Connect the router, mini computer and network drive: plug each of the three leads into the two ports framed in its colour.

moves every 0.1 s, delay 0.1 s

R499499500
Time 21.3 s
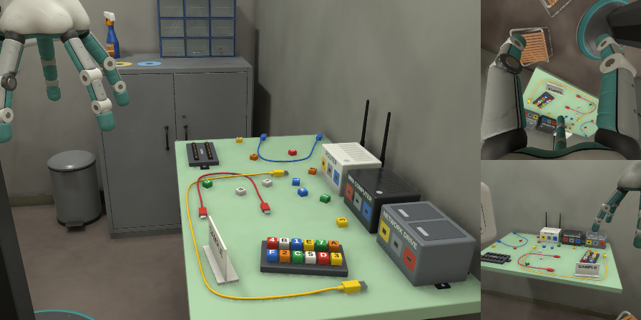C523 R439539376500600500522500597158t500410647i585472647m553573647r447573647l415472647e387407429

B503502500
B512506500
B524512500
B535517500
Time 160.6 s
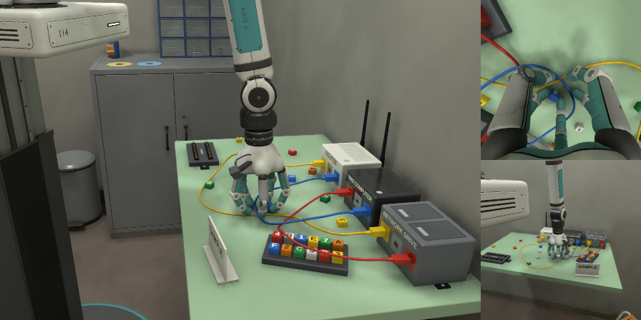C523 R508615452504600498489502599040t500473647i528491646m517523647r484523647l473491647e475455456

R502501501t500502499i498501499m499498499r501498499l502501499
R502501500t500505498i492503497m496494497r504494497l507503497
R502501500t500506497i490504496m495493496r504492496l508504496
R501500500t500505498i492503497m496494497
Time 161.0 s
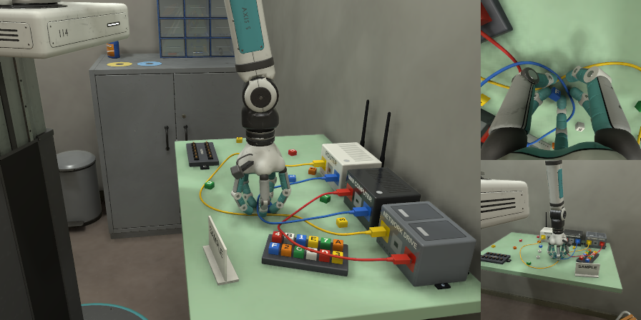C523 R509615453504600498489502599030t500478646i525492645m514519645r488521646l477491646e476456457

Rr501494498
R499497500
R499495499i499500500m499499500
R499491499
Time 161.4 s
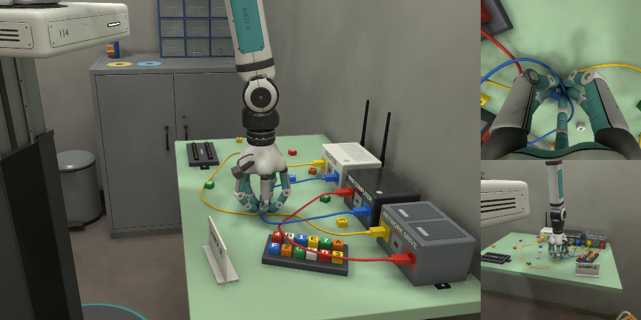C523 R510615453505600498490502599023t500481644i519494643m511515643r490519645l480490645e476455457

R499488499
R499485500
R499484500l504505498
R499486500
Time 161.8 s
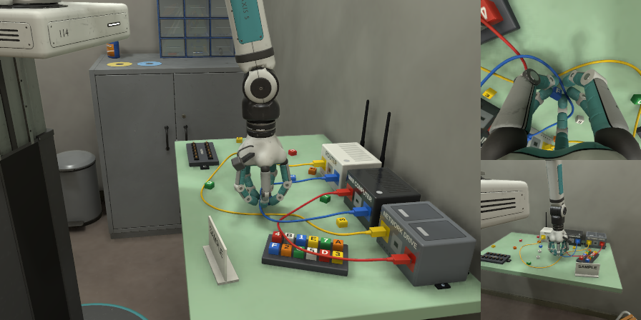C523 R510610453505600498490502599023t500481644i518494643m511515644r490519645l480490645e474451457

R499491499
R499496499t500501500
R499498499
Rr500494498
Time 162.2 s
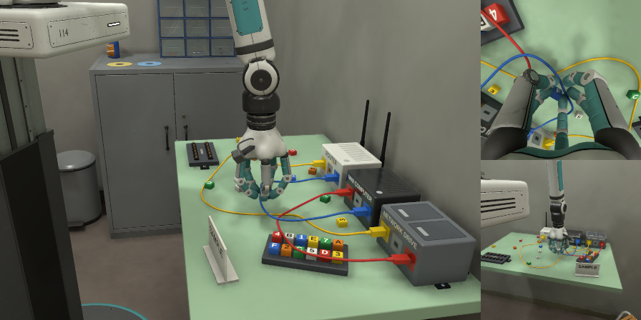C523 R510607453505600498489502599023t500481644i518494643m511515644r491519645l480491645e472448457

hold
Rr500494499
R499503500i500500501r499495499l503504499
R499507500t500499500i501500501l502504499
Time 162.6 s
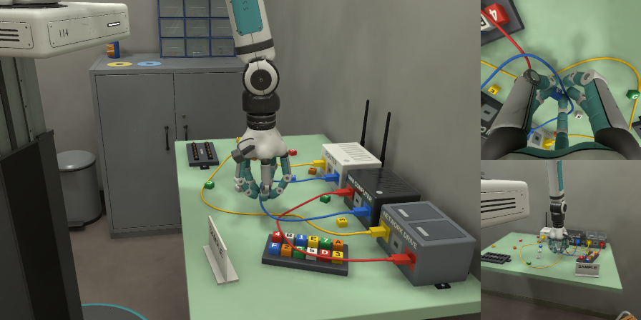C523 R510607453505600498490502599023t500482644i518494643m511515644r491519645l480491645e472448457

R499507499m500501500r498496499
R499506499t500499501m500501501
R499504499
R499502499i501500501l502504500
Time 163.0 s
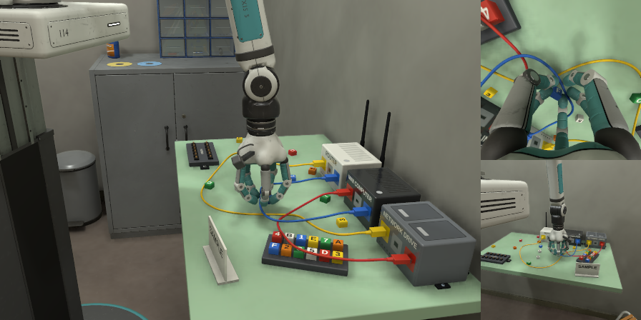C523 R510610453504600498490502599024t500481645i519494644m512515644r491520645l480490645e474451457

hold
Rr498496500
Rl502504499
Rt500499501i501500501m500501501r498497500l501503499
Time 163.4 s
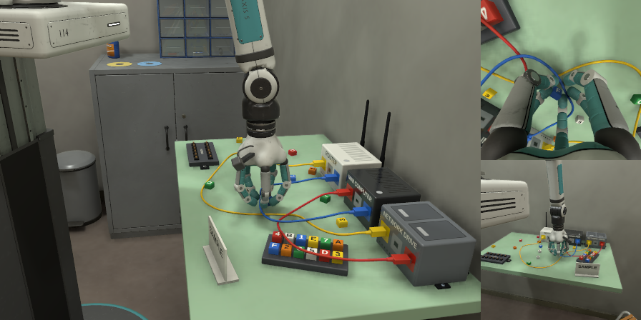C523 R510611453505600498490502599024t500481645i520494645m512515645r490520646l480490646e474451457

Ri502499501
Rm501501501r498497500l500503500
Rm500501500
hold
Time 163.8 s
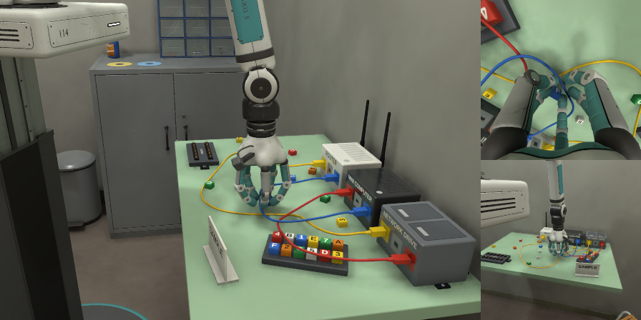C523 R510611453505600498490502599026t500480646i521493646m513516646r489520646l479490647e474451457

R499497500m500501500
R499494500
R499491499
R499489499
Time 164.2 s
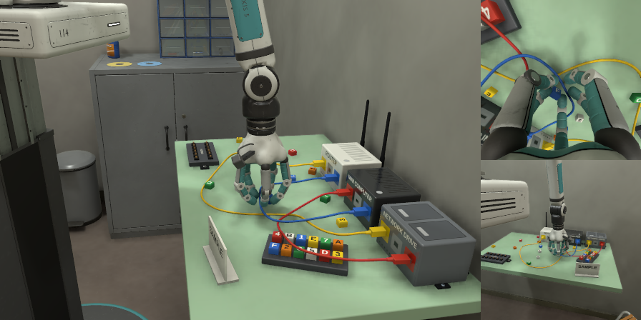C523 R510609453505600498490502599027t500480646i522493646m513517646r489520647l478490647e474451457

R498489499
R499489500
R499488500t500499500
R499488499
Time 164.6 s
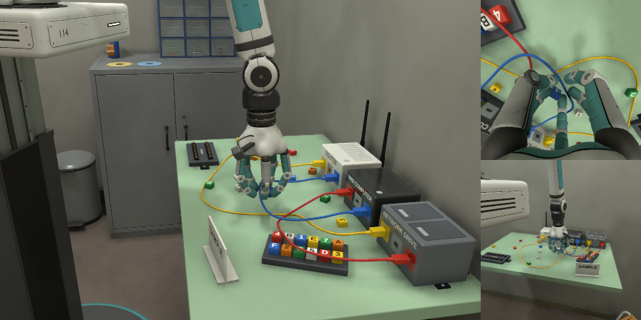C523 R510605453505600498489502599027t500480646i522493646m513517646r489520647l478490647e472447457

R499489499
R499492499
R499494500
R499496500
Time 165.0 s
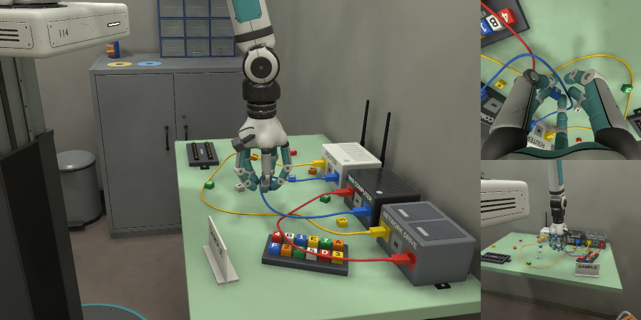C523 R510601453505600498490502599027t500479646i522493646m513517646r489520647l478490647e470443457

hold
R499499499
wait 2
R497499499
R495499499
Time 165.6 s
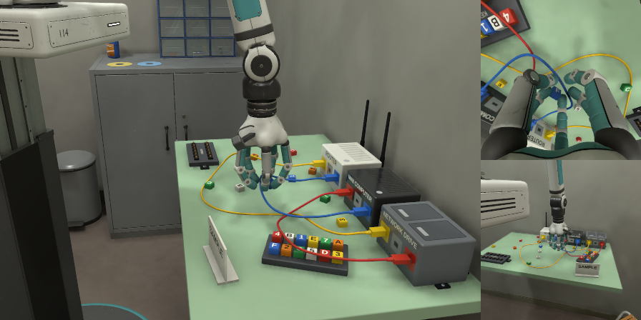C523 R510600453505600498490502599027t500479646i522493646m513517646r489520647l478490647e469443457

R494499498
R493499498
R493499498
R494499499
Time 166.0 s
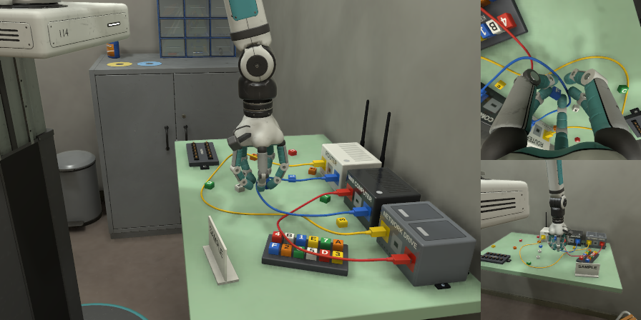C523 R507600453505600498490502599027t500479646i522493646m513517646r489520647l478490647e469442457

Rt500498501i500500501m501502501r497498500l500503500
Rl500503499
Rl500504499
Rt500499500r498497499
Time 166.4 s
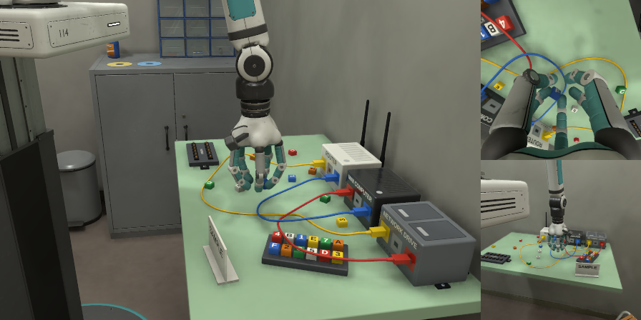C523 R506600452505600498490502599030t500478647i522493647m513519647r487521647l477491647e469442457

Rl501504499
Rr498496499l502504499
Rr498495499l502505498
R500499500500501500500t500501499i498501499m499499499r500496499l503503498
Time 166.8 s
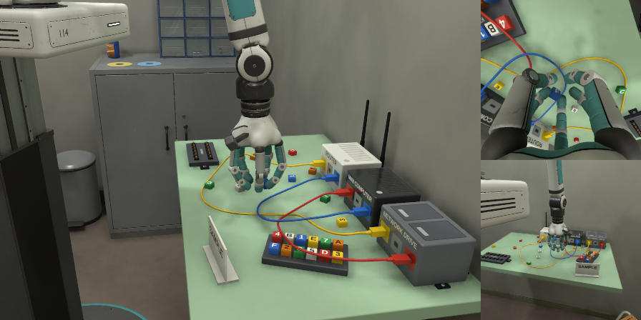C523 R506600452505600498490502599031t500477647i522493647m514519647r486521647l476491647e469442457

R501499501501504501500t500504498i493502497m496495497r503493497l507504497
R503499503502508502500t500506498i492503496m495493496r505492496l509504496
R505498504502512503500
R507498506503516504500t500502499
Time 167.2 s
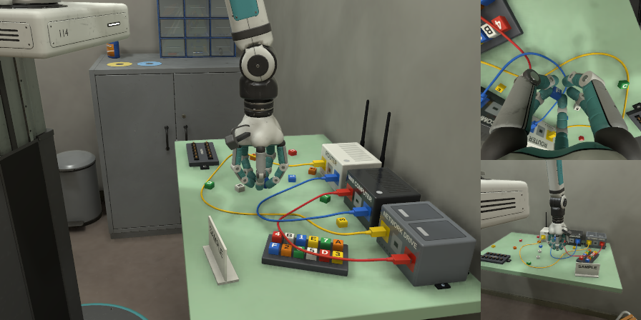C523 R508600454502600500498500600022t500481645i516495644m510514644r490519646l480491646e469442457

R509498507504518505500m499499500
R509498507504519506500t500496502i506498503m504505503r497499501l498503501
R510497507505520506500i506498504m504505504r496499502l498504502
R509498507505521506500r495498502l498504502
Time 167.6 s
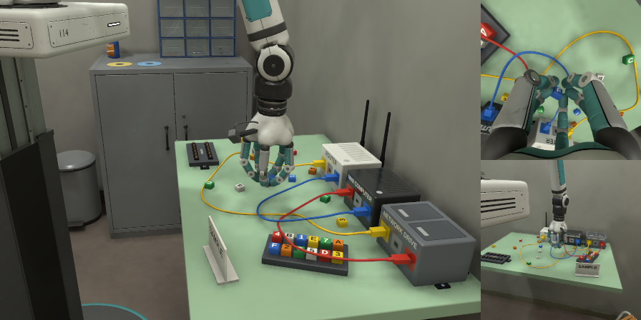C523 R512599457495600505526496597023t500481645i516495644m510514645r491520646l480490646e471445457

R509498506506520506500r496497501l499505501
R510498506506520507500r496495500l501505499
R510499507507520507500r497494499
R509500507507520507500l503505498
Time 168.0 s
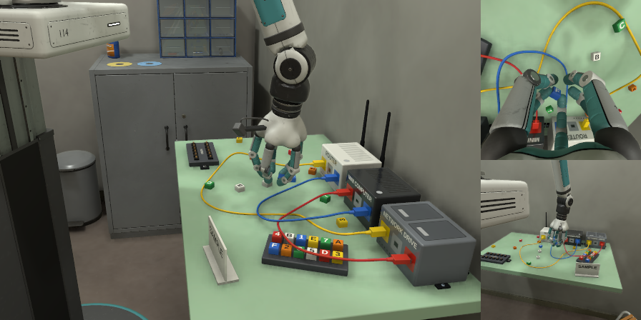C523 R516599461488598516555493584028t500479646i520494647m512517647r487521648l477492648e472448456

R508501507507520508500r498493498
R509502506508520508500l504506498
R509502506508520508500r499492497l505506497
R509502506509519509500r499492497l505507497
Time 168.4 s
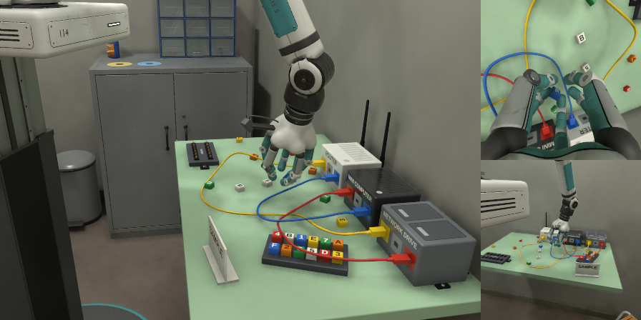C523 R520600464484594531578493562028t500479646i520494647m512517647r487520648l477491648e475455453

R509503506509519509500r499491497l506507496
R508504506509518509500r499491497l506508496
R508503506510518510500
R508503506511518510500r499490497
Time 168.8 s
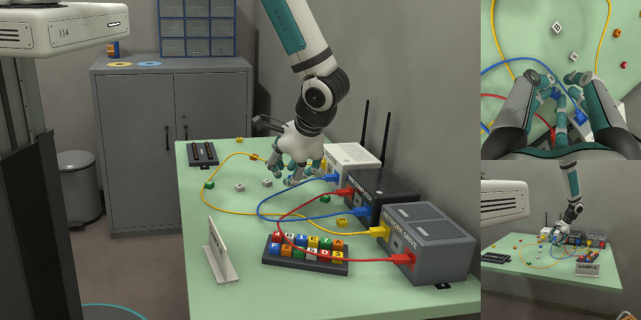C523 R525601468481586548593499538028t500479646i520494647m512517647r487520648l478491647e477463449

R508504505511517510500r499490496l506509496
R506505504511516510500r499489496
R504505502511516510500l506510496
R501504501510513509500r498488496
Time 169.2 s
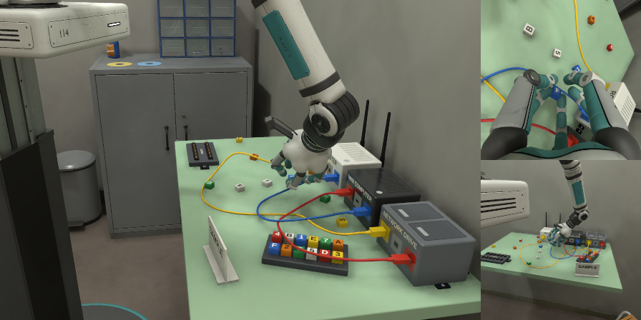C523 R528603471483574565598511514027t500479646i520494647m512517647r488519647l479491647e479474444

R500503500507509507500
R499502499504506504500l506511496
R498501500502503502500r498487496
R499500500501501501500l507512496
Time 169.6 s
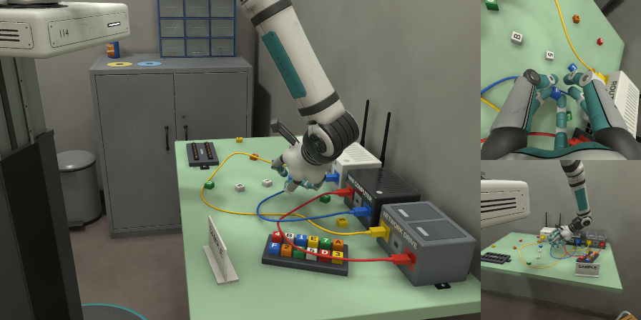C523 R529605471485566574598519502027t500479646i520494647m512517647r488519647l479491647e479481441

hold
Rr498486495
Rl507513495
hold
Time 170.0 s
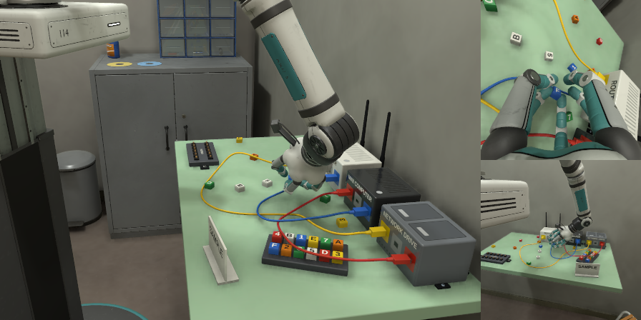C523 R529605471485566574598520502027t500479646i520494647m512517647r488519647l479491647e479482441

Rr498485495
R500501499l507514494
R500504498
R501508497r497484494l508514494
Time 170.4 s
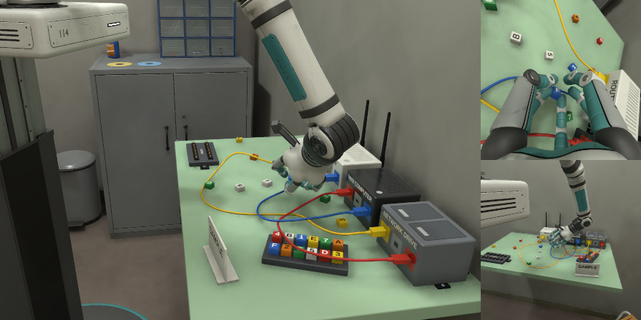C523 R529605471485566574598520502027t500479646i520494647m512517647r488519647l479492647e479482441

R501509497l507515494
R500509499r497483494
R500509500
R499508500r497483494l508516494
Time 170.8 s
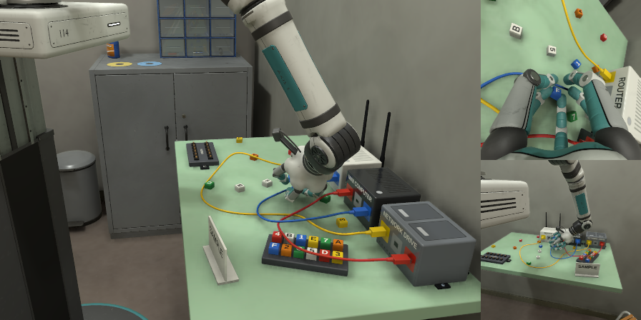C523 R530610470485566574598520502027t500479646i520494647m512517647r488519647l479492647e479487440

R499506500
R499503500r497482494
R498502500t500497500i504499500m502503500r495485494l505516493
Rt500493500i507498499m504507499r492488494l501515493
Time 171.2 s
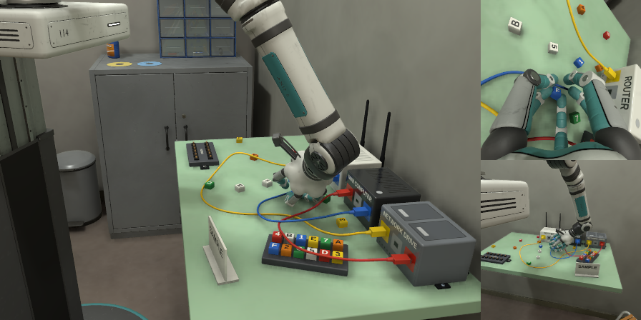C523 R530612471485566574598520502027t500479646i520494647m513517647r488519647l479492647e479490441

Rt500490500i510497499m506509499r489492494l496513494
R499500500t500491500i509497500m507510500r487494495l493512495
Rm506509500r488494496l494511496
Rm505507501r489494498l494510498
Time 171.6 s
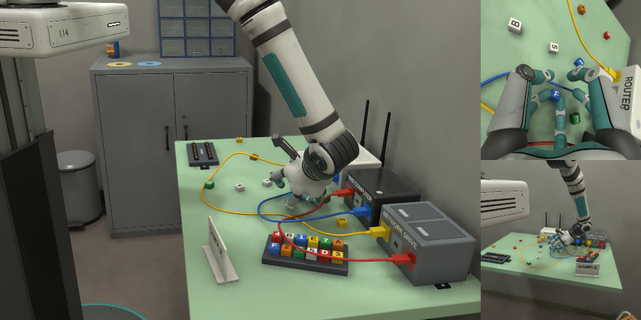C523 R530612471485566574598520502044t500468646i529491646m518525646r482522644l474493643e479490441

Rr491494499l493509500
R499501498r492495500l493508501
Rm502503501r492496500l493508501
R499501498m501502502r493496501l493507502
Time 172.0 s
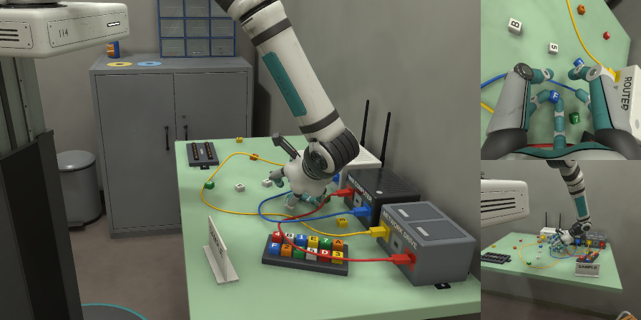C523 R530612471485566574598520502050t500467646i531490646m521529646r479523644l472493643e479490441

R499500498r493497501l492507502
Rm500501501r494497501l492506502
R499499499m500500501r494497501l492505502
R499499500m499500500r495498501
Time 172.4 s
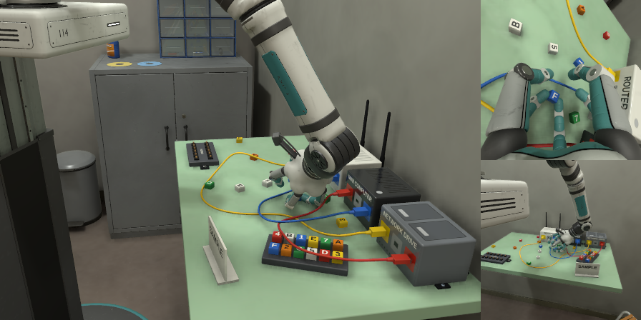C523 R530611470485566574598520502051t500467646i531490646m521529647r478523645l470493645e479490441

R499498500l493504502
R498496501m499500500l494503501
R498493502r497498500l495503501
R499489502
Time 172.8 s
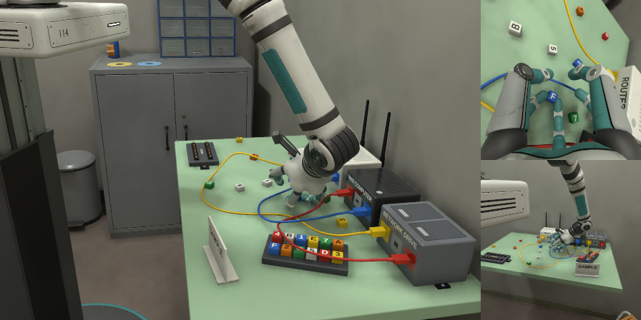C523 R529610471485566574598520502052t500467646i531490646m520528647r474524647l464494647e479488441

R499485501m500499500r500499500l500503500
R499481500r501499500l502503500
R499481499r502499499l504500499
R499483499r503499499l505499499
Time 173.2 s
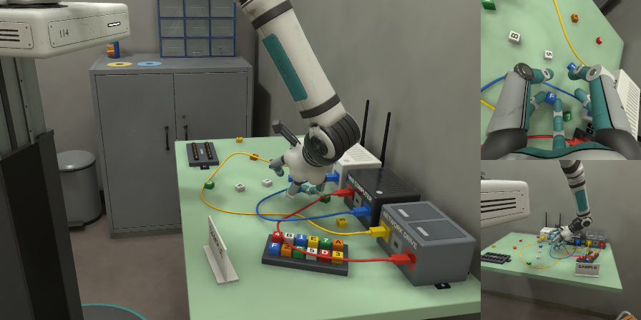C523 R529604471485566574598520502052t500467646i531490646m520528647r475524647l462495648e479482441

R498487499r503499499l506498499
R499493500r504500500l505500499
Rr504501500l504499499
Rr504502500l503498499
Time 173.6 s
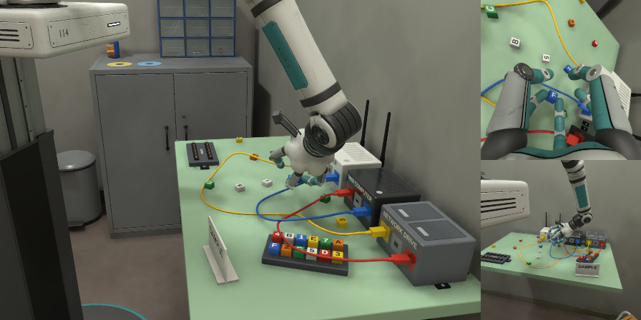C523 R529600471485566574598520502050t500467646i531490646m520527647r479525647l468493647e478478441

R499499499r502502500l501497500
Rr500501500
Rl499499500
hold
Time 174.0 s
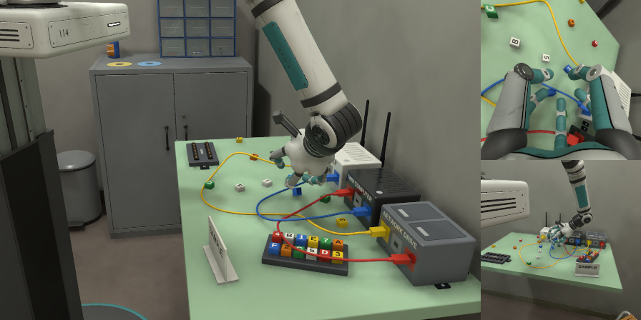C523 R529600471485566574598520502050t500467646i531490646m520527647r481526647l469490647e478478441

hold
hold
hold
R499499501497500501500t500501500i499500500m499498500r501499500l501500500
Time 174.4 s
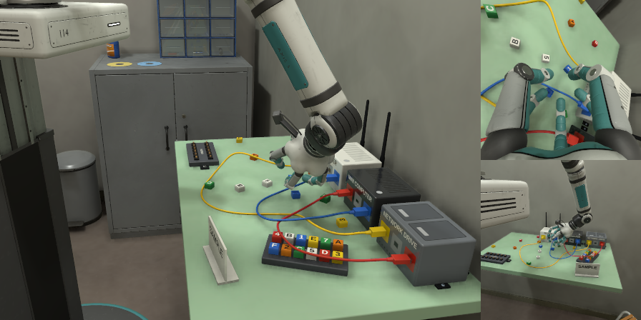C523 R529600471485566574598520502050t500467646i531490646m520527647r481526647l469490646e478478441

R499499502494500502500t500502499i497501499m497496498r502497499l503501499
R499500503489499503500i496501499m497496498r503496499l504501499
R499501504484498504500t500501500i499500500m499499500r501499500l501500500
R500501506481499503500t500501500i498500499m499498499r501498499l502501499
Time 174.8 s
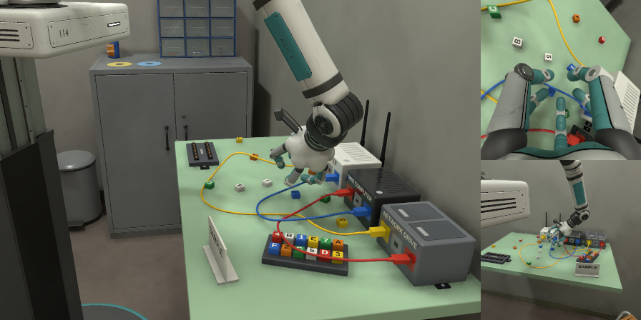C523 R529601472482574565597524500044t500469646i528491646m517524645r483524646l471491646e479475444

R499501507480499502500t500501500r501499499
R499501507479499501500t500499500i500500501m500500501r500501500l500500501
R499501506480500500500t500499501i502499501m502502501r498502501l498499501
R498502506481501498500
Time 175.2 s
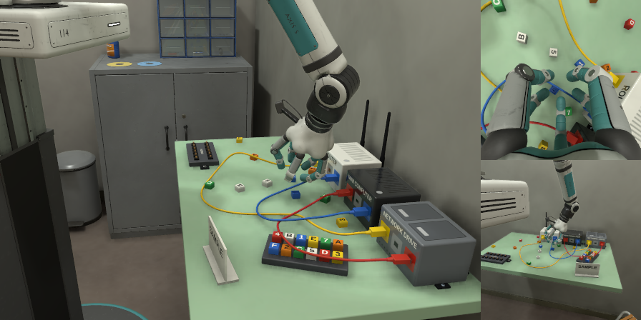C523 R529602475479589540596526494043t500469646i528491646m517524646r483523645l472491646e479467454

R498503506482501497500
R499503506484500495500
R499503505485500494500
R498503504487501493500r500501500
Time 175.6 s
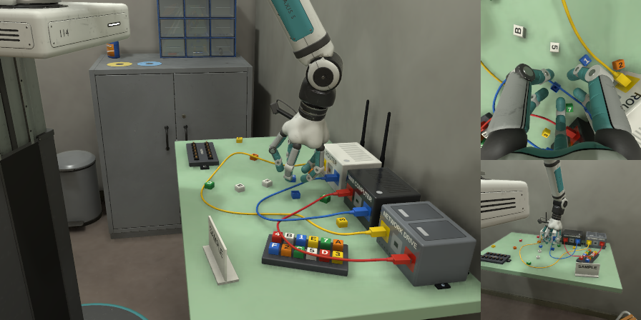C523 R529604477485597516598517487047t500468647i529490646m519525646r481525646l470490646e478461464

R498504505488502493500
R498504505491502492500
R498503504493501492500
R498501502495501495500
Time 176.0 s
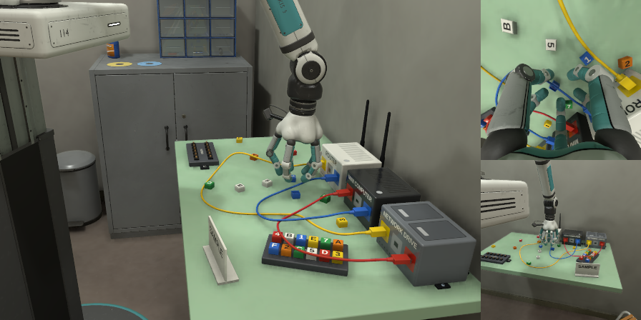C523 R529606478496600501598504483047t500468647i530490646m519525646r481525646l470490646e477458472

R498500501497501497500
R499500500499500498500
hold
hold
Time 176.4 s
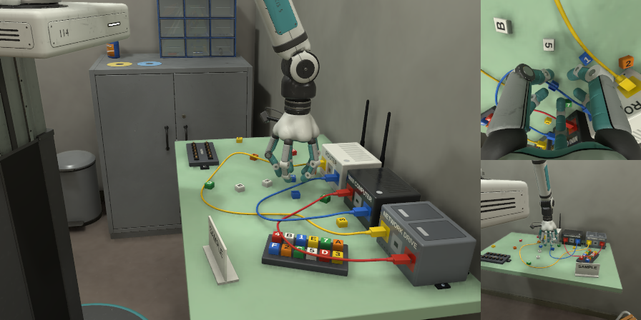C523 R529607479500600497598499482047t500468647i530490646m519525646r481526646l470490646e476457474

hold
R499500499
R499502498
R499506497
R499508496
R499510497
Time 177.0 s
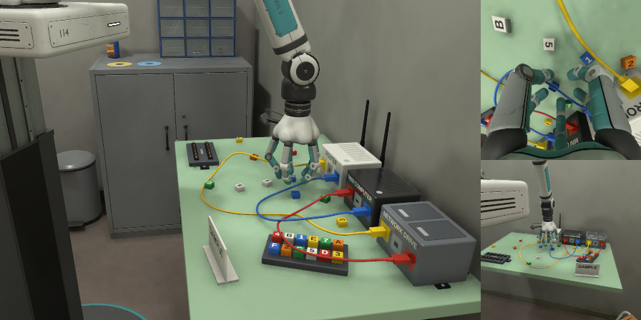C523 R529608478500600497598499482047t500468647i530490646m519525646r481526646l470490646e476458474

R499511499500500499500
R499511500
R499510500
R499507499
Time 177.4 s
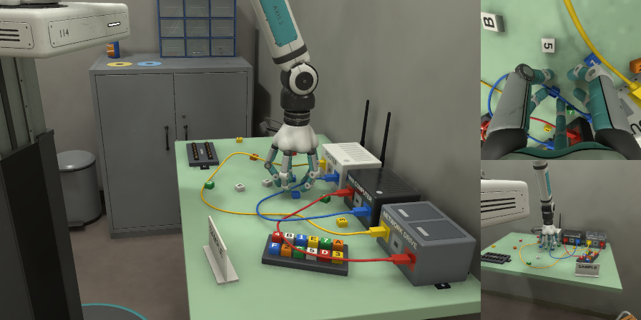C523 R529613478501600497598499482047t500468647i530490646m519525646r481526646l470490646e478462474

R499503499
R499500499
Rt500502500i499501500m499499500r501499500l501501500
Rt500506500i496502500m497497500r503496500l504502500
